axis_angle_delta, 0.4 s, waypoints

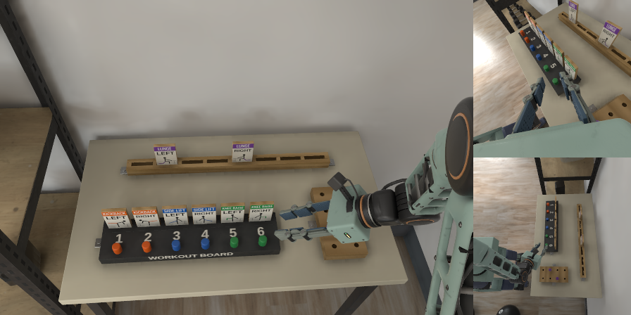R 403 109 975, 26 67 -69, 93 -36 0, 39. Base. Camera 8 281 1757, 60 -8 -80, -8 -100 3

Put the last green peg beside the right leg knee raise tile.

position: -0.3 -0.7 1.2; rotation: 0.04 0.13 -0.99 0.1; gripper: 7.0
base: 0.0 0.0 0.0
